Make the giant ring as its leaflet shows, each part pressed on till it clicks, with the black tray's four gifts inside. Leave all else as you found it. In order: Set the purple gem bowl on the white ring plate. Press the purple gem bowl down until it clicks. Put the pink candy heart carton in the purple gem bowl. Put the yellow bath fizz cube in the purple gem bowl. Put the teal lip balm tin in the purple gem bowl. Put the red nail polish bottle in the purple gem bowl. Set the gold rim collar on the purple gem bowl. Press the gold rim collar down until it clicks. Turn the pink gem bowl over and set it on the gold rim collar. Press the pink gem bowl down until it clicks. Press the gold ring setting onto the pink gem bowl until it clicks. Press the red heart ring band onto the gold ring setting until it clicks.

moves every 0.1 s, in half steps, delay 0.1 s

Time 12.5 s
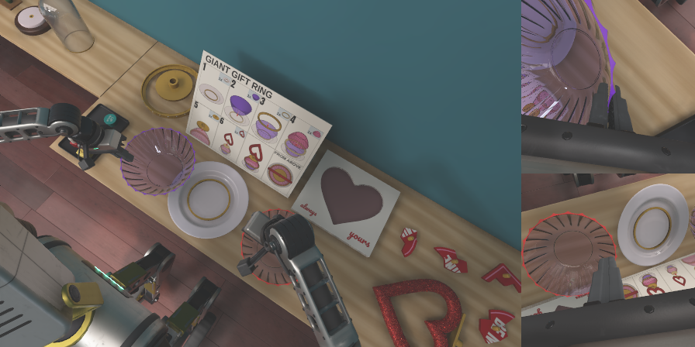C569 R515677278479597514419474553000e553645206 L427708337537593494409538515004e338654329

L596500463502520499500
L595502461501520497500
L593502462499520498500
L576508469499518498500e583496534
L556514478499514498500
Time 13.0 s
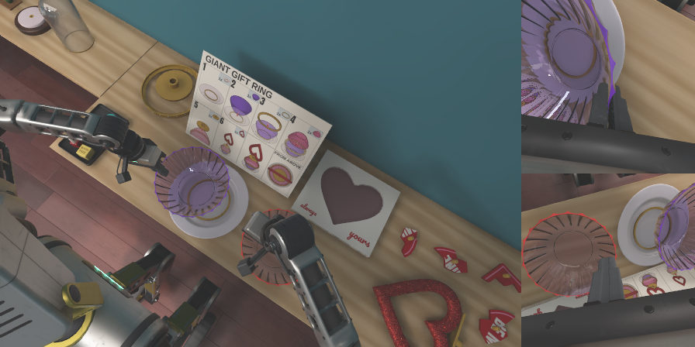C569 R515677278478597514419474553000e553645206 L453709327535593487413537532004e364653343

L528508489501508497500
L507504496
hold
hold
L499516503497500502500
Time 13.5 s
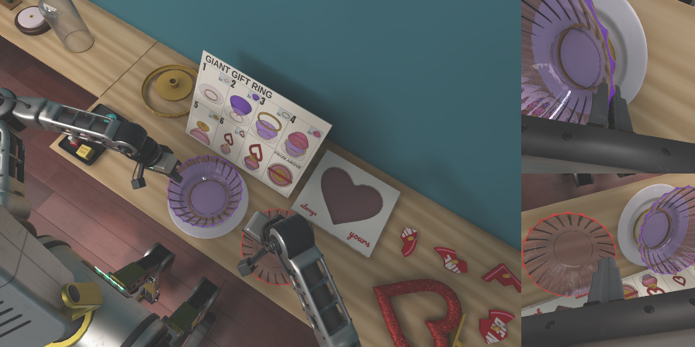C569 R515677278478597514419474553000e553645206 L458710325535592485415538536004e368654344

L500532504495500503500
L499534503
L500524500
L500512500
L500504500498500501531
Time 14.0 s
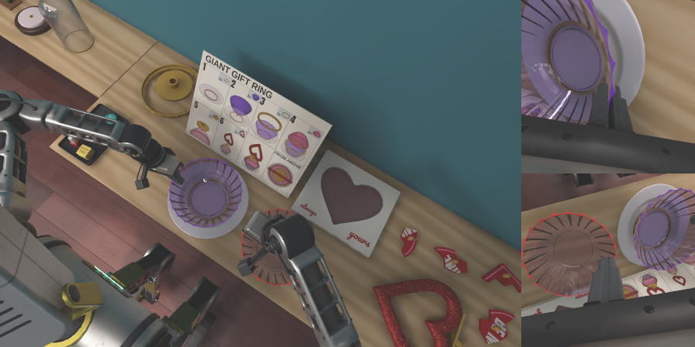C569 R515677278478597514419474553000e553645206 L458717325534593483414538536004e369657345

L500500500498500501500
L500500500
hold
hold
hold
L490470506
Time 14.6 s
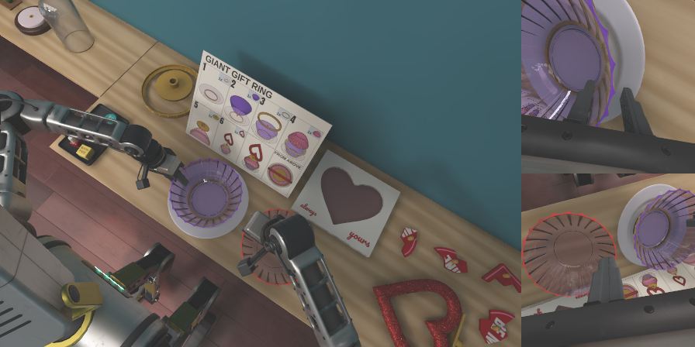C569 R515677278478597514419474553000e553645206 L458717325534593483414538535035e369657345

L477442513500498500521
L465434519498492501500
R497502504 L456442524497482502500
R481510520498500497500 L456464527495466503500
R461522540496500493500 L458486531491452505500
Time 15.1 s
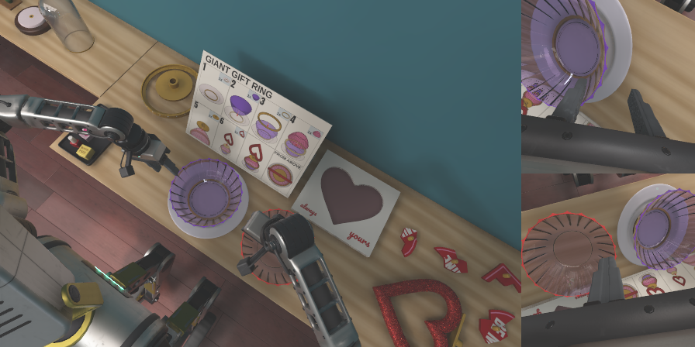C569 R513678280479597514419475553000e553644209 L449703331535593486410537521056e357652341

R447530557494500490500 L457498533490446508500
R440532565492500490500 L454502533490446508500
R435534568492500490500e474486609 L453502531492446507500
R435536568493500488500e464484607 L451504532491448505500e460496474
R437534567493500488500 L452504533491448505500
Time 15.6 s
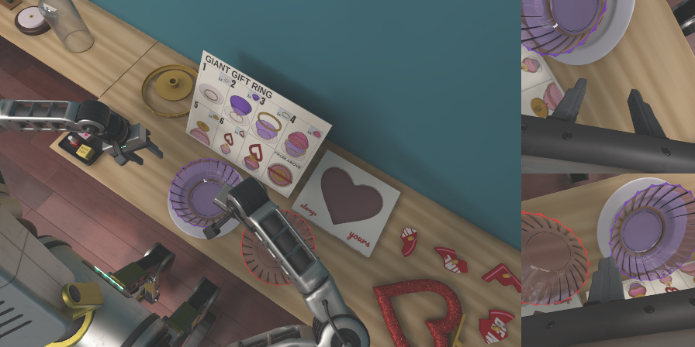C569 R497687297489599507417487554000e547641237 L436703340534594495410531471056e345652334

R437534567494500490500 L452502533491446505500
R438544565493500488500 L451502532490446508500
R444554559493500488500 L451502532490446508500
R456570548496500493500 L451504532492448507500
R468584534498500497500 L453504531492448507500
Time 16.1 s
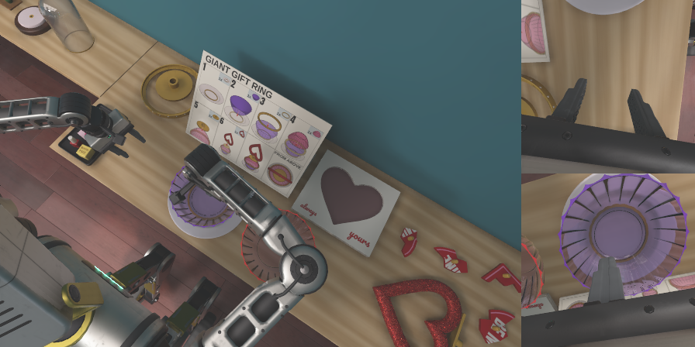C569 R481701313499600500416499555000e532644261 L422704349529596504435523428056e337653328

R485596518 L453502531492446507500
R495600507 L451502532491446505500
R500590500 L450502530491448505500
R502574499 L450502530490448508500
R500552500e498518501 L450502530490446508500
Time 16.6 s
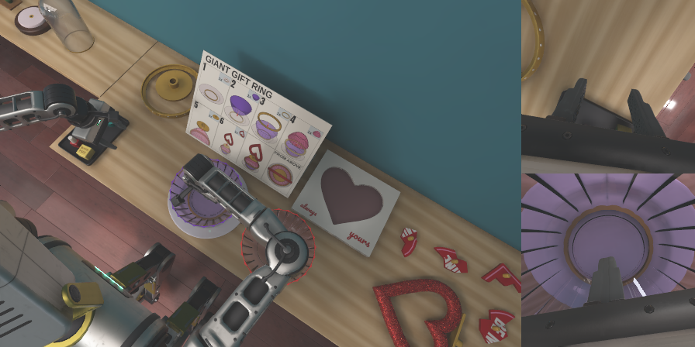C569 R479725316500600499416500555000e529657265 L409704357520598508478513403056e332654323

R500534500e498508501 L450504530492446507500
R500520500e498508501 L450502530492448507500
R500514500 L452502529491448505500
R500510500 L452504529491446505500
L450504530492446507500
